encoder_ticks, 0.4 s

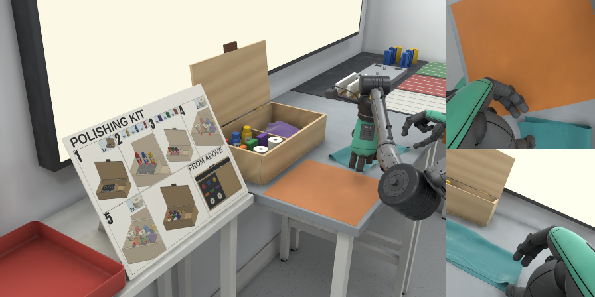R joints -8 88 -45 143 -52 -61 131, 369 -226 840, 58 20 -79, 81 -17 56, 33, tips 15 23 124, 24 71 125, 6 71 125, -10 41 66, -21 39 59. L joints 45 17 -47 106 42 -115 169, 448 7 847, 24 -58 -78, 28 -73 63, 33, tips 15 -23 124, 24 -71 125, 6 -71 125, -10 -40 66, -22 -39 59. Torso joints 235. Base. Camera 36 1218 1439, 53 -74 -42, -81 -58 0
1955,3046,1536,3673,1454,1351,3542,33,15,23,124,24,71,125,6,71,125,-10,41,66,-21,39,59,2562,2236,1511,3256,2523,742,3969,33,15,-23,124,24,-71,125,6,-71,125,-10,-40,66,-22,-39,59,235,0,0,2048

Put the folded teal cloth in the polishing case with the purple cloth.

1958,3054,1540,3680,1474,1352,3533,39,15,20,124,24,74,125,6,74,125,-10,41,65,-21,39,59,2631,2263,1466,3244,2598,739,3957,39,15,-20,124,24,-74,125,6,-74,125,-10,-40,66,-21,-40,59,235,0,0,2048
